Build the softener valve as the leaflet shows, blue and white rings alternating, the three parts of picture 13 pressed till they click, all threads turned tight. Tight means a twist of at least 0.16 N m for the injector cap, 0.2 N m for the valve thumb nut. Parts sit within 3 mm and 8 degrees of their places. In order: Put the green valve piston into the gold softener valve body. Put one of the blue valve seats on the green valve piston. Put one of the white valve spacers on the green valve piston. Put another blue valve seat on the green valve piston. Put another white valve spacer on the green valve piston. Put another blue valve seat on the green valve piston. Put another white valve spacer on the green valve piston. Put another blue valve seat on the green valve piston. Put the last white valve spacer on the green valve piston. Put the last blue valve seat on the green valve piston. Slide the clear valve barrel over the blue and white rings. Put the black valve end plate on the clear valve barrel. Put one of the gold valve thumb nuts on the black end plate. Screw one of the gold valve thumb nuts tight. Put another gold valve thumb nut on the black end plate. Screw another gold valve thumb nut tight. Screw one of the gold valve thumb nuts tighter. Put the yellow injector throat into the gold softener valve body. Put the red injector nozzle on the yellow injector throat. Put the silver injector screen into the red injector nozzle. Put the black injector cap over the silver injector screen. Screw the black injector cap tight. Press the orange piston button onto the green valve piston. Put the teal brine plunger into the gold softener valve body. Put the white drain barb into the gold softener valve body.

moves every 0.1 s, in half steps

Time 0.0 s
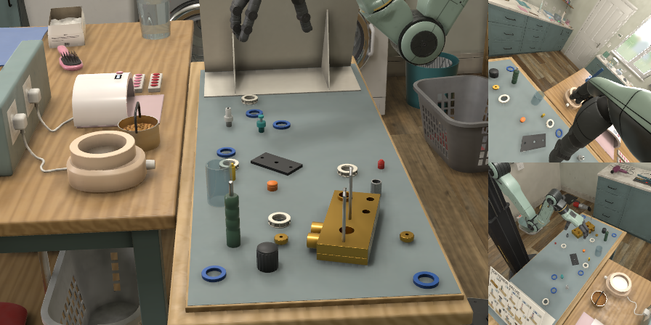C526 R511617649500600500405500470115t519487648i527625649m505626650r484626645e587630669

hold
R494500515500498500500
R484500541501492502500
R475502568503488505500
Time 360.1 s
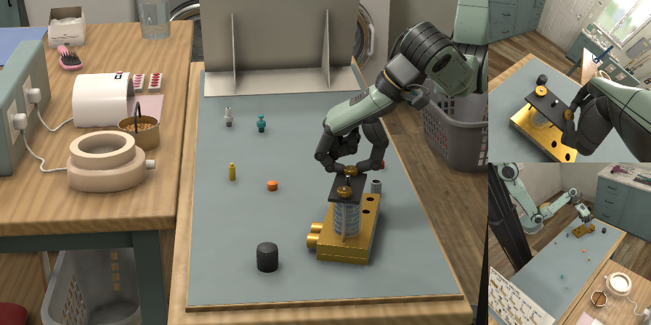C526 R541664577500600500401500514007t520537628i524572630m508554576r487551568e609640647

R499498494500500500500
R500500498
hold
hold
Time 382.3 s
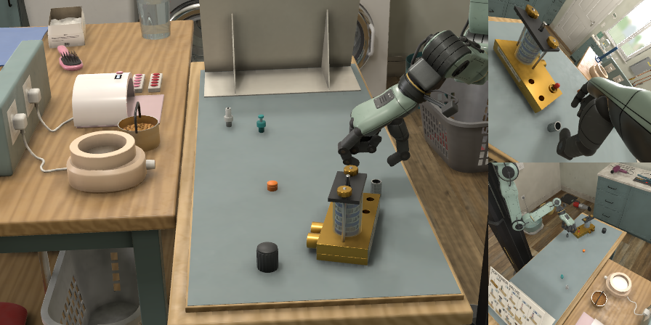C526 R558677613499598520400500498034t521520634i521593635m508552590r487549580e627643680

R512528519513530499500
R509534515509524498500
R504524509506514500500
hold
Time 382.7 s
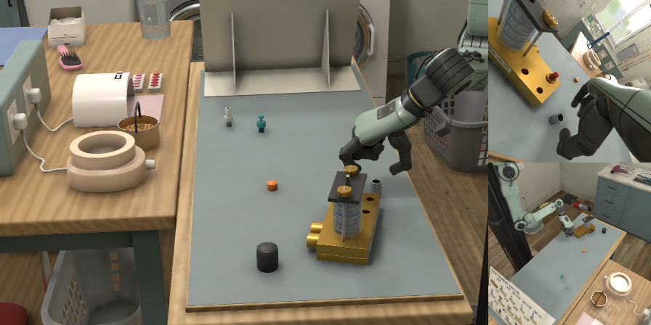C526 R559683616503597525401499513034t521520634i521593635m508552590r487549580e626643677

R500500500500500498500
hold
Rt500501497i500498497
R500506498t501505495i501495495
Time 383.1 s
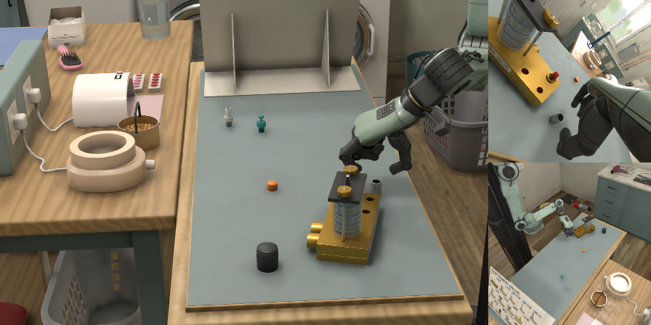C526 R559683616503597525401500513032t521521632i521592634m508552590r487549580e625643677

R499514496i501495496
R499522496t501504498i501496498
R499526498i500497499
R500526500i501495500
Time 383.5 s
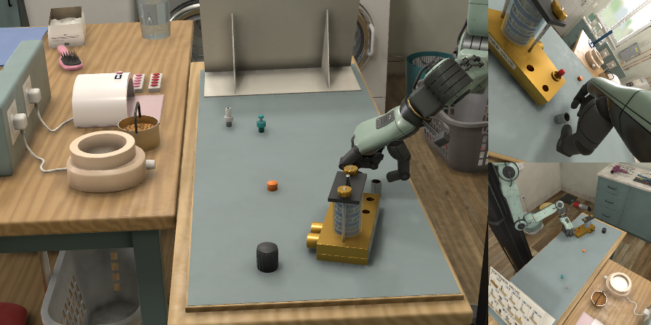C526 R559688615504597526401500513025t522525629i522586630m508552590r487549580e625643677

R500524500t500501500i500495500
R500518500t500504500i500495500
R500510500t500505500i500495500
Ri500495500
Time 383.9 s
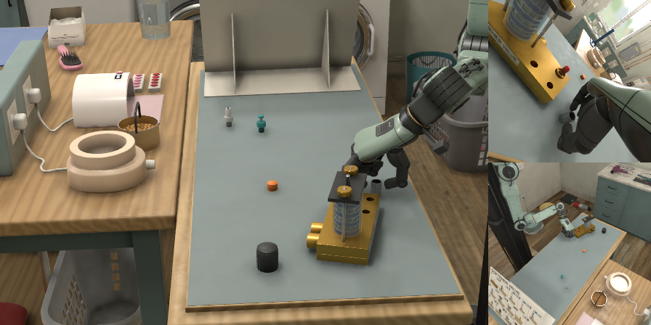C526 R559691615504597525401500513017t522530629i523579631m508552590r487549580e626643677

Rt500503500i501495500
Rt500503500i501495500
Rt500503500i501495500
Rt500504500i500495500
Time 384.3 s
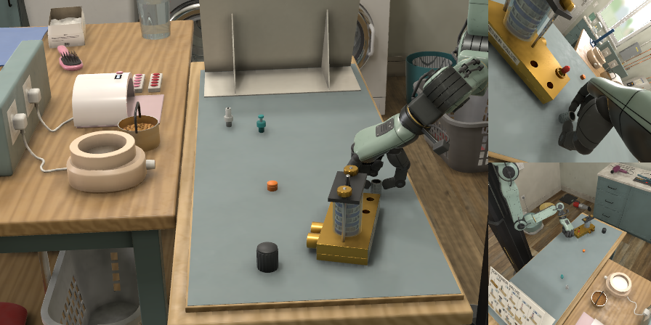C526 R559691615503597525401500513010t522534629i524573631m508552590r487549580e626643677

Rt500504500i500495500
Rt500500499i500499500
Rt500501498i500498498m500500499r500500499
Rt500504498i501496497m500500496r500500496
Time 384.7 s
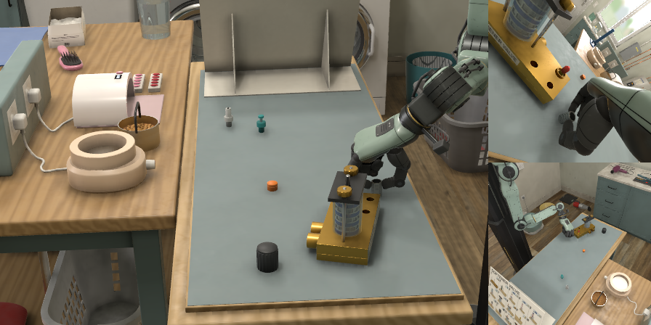C526 R559691615503597525401500513008t522535628i524571630m508552589r487549579e626643677

Rt500506498i501495497
R500498500t500504499m500500496r500500496
R498484500t500505498i501494498m500500496r500500497
R495466495m500500496r500500497
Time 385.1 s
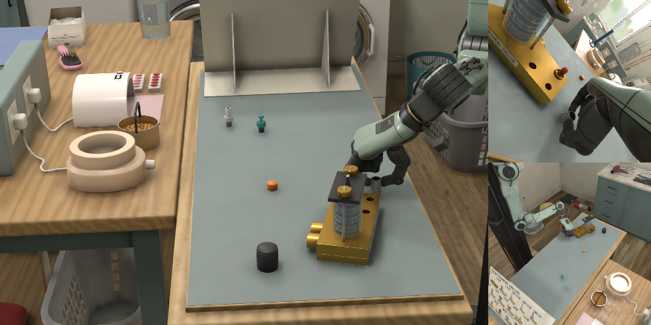C526 R559689615503597525401500513006t522537628i524571630m508552583r487549574e626643677

R482456481m500500496r500500497
R465454467m500500496r500501497
R453454455501500502500
R450452451i501493497m500500497r500501497
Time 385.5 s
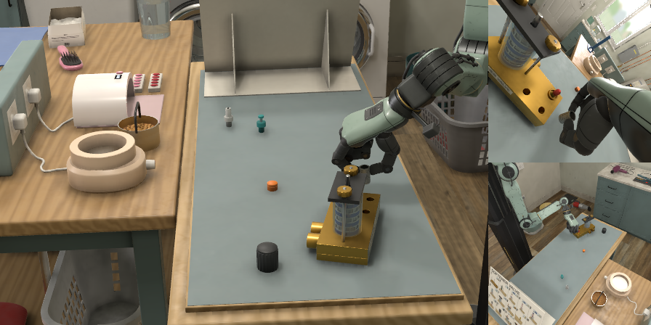C526 R551678607502597525401499513006t522537628i524572631m508552579r487550571e621644668

R452456451501500502500
R457464456m500501498r500501498
R469484468500500502500
R477502478m500502499r499501499
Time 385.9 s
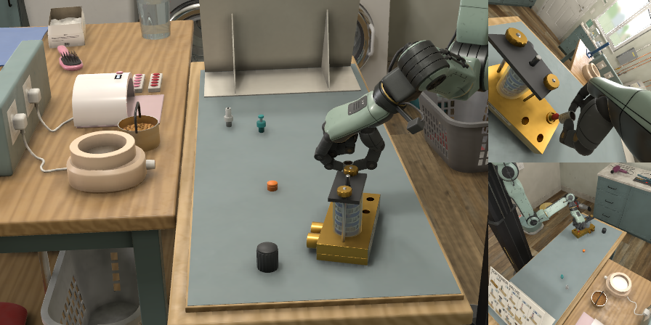C526 R542673598502597526401498513006t522537628i524571631m508553576r487551568e614642655

R488506489
R497502497
hold
hold
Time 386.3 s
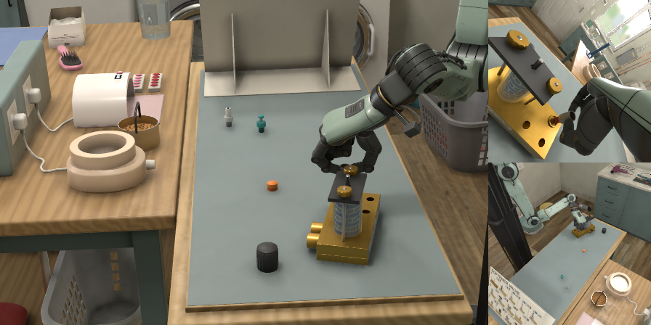C526 R541673597501597526401498513007t522537628i524571631m508554576r486551568e613642654

R500500500500500502500
R500502500499500504500
R502504500499500504500
R501506502
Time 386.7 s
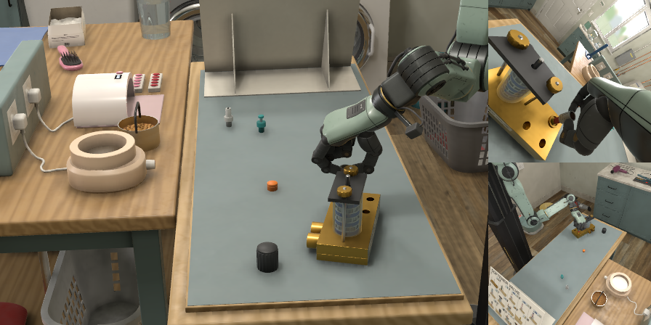C526 R541674597499597525401496513007t522537628i524571631m508554576r486551568e613642655

R501510502
R500512500
R500510500
R500510500
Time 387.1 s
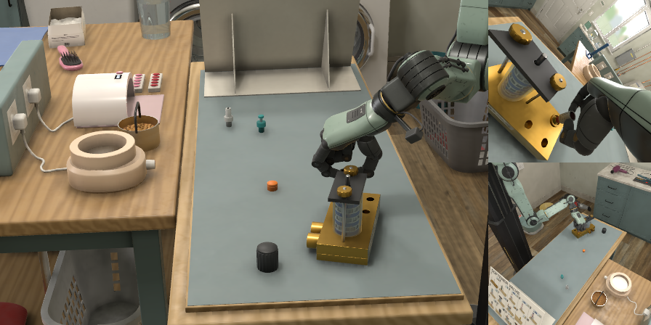C526 R541676598499597525401496513007t522537628i524571631m508554576r486551568e614642656

R500512500
R500512500
R500510500
R500510500
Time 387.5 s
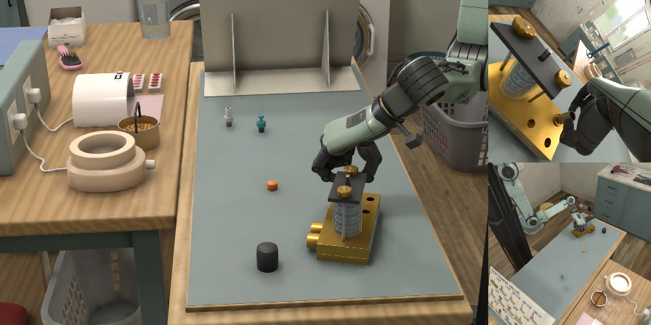C526 R541679598499597525401496513007t522537628i524571631m508554576r486551568e614642656

R500510500500500502500
R500508500
R502506500
R502506500
